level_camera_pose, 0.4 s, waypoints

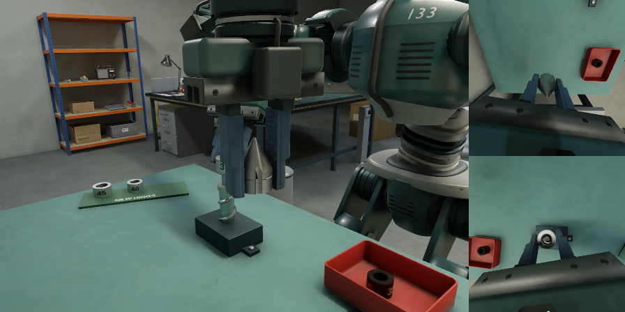R -21 175 574, -29 87 -39, -80 1 60, 34. L 16 108 290, 0 100 -1, 90 1 44, 31. Base. Camera 333, -1 28 96, 100 3 0
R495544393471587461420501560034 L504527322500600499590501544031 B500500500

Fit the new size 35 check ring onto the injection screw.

R495545394471587461420501560000 L504527322500600499590501544001
